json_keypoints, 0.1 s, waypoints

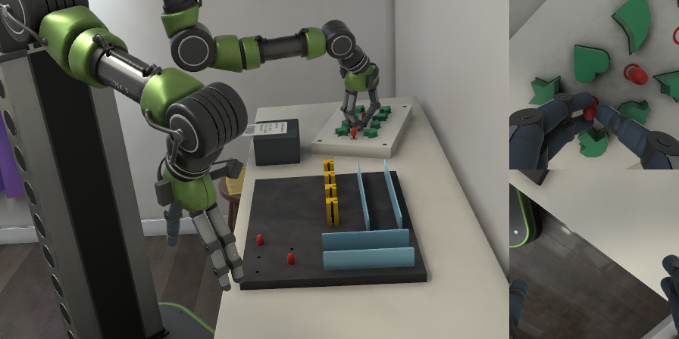R 665 -124 174, 0 0 -100, 100 0 0, 126, tips 0 -75 146, 12 74 147, -12 74 147. L 292 614 53, -3 -5 -100, 28 96 -5, 0, tips 0 9 144, 12 -10 146, -12 -7 146. Base. Camera 1334 -499 656, -73 53 -42, 63 77 -11
{"right": {"points": [665.0, -124.2, 294.5, 591.6, -124.3, 174.7, 737.7, -124.3, 174.2], "thumb": [0.0, -74.8, 145.6], "index": [11.5, 73.6, 146.7], "middle": [-11.5, 73.6, 146.7]}, "left": {"points": [295.7, 619.5, 173.1, 294.7, 623.7, 52.7, 289.0, 604.0, 53.9], "thumb": [0.0, 9.0, 144.5], "index": [11.5, -10.1, 146.3], "middle": [-11.5, -6.9, 145.9]}, "base": [0.0, 0.0, 0.000]}

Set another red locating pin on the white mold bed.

{"right": {"points": [665.5, -123.7, 294.5, 592.2, -123.7, 174.6, 738.3, -123.7, 174.3]}, "left": {"points": [295.6, 619.7, 170.1, 294.5, 623.4, 49.8, 289.0, 604.2, 50.9], "thumb": [0.0, 6.0, 143.5], "index": [11.5, -5.2, 145.3], "middle": [-11.5, -5.9, 145.9]}, "base": [0.1, -0.2, 0.000]}
